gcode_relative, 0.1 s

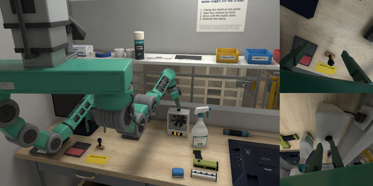R 644 -521 203, 5 -33 -94, 99 14 0, 22. L 514 19 93, 0 0 -100, 0 -100 0, 104. Base. Camera -754 -415 831, 93 10 -35, 10 -99 -3

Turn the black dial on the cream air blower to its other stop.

T1 G91 G1 X-18.7 Y5.0 Z4.1 A0.0 B0.0 C0.0 S58.3
